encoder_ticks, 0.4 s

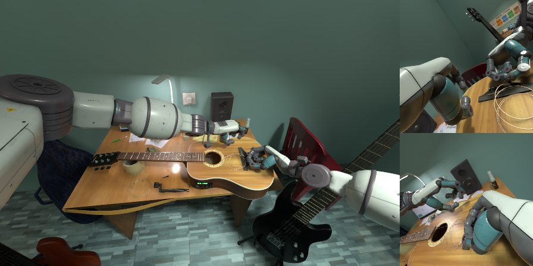R joints 41 76 -43 116 100 -3 39, 633 -267 109, 17 88 -43, 98 -20 -3, 0, tips 23 49 133, 28 63 134, 9 55 84. L joints 120 17 -118 87 47 8 44, 746 -245 132, 13 -49 -86, -22 83 -51, 7, tips 24 -39 133, 27 -78 135, 9 -55 93. Torso joints 424. Base. Head -6 40. Camera 224 -8 636, 76 -8 -64, -10 -99 0
2519,2918,1563,3368,3187,2015,2488,0,23,49,133,28,63,134,9,55,84,3412,2238,700,3041,2585,2135,2543,7,24,-39,133,27,-78,135,9,-55,93,424,0,0,2048,1983,2505

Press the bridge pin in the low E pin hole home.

2512,2913,1570,3365,3193,2010,2480,0,25,55,130,29,60,132,9,55,86,3413,2237,699,3039,2585,2136,2544,7,24,-39,133,27,-78,136,9,-55,93,423,0,0,2048,1982,2505
